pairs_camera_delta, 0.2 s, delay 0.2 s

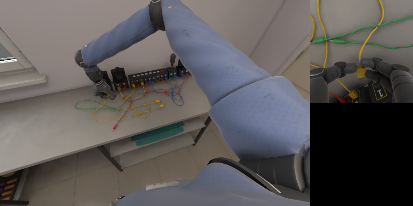R -353 -42 903, -3 50 86, -94 -30 15, 11, tips 0 -20 159, 15 6 160, -15 20 160. Base. Head -19 49. Camera 710, 0 -66 -76

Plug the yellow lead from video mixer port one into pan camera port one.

position x=-1 y=-28 z=+15 rotation rx=+1.0 ry=-25.8 rz=-24.8 grip=-11 thumb thumb_x=+0 thumb_y=+9 thumb_z=-4 index index_x=+0 index_y=-6 index_z=-3 middle middle_x=+0 middle_y=-8 middle_z=-3
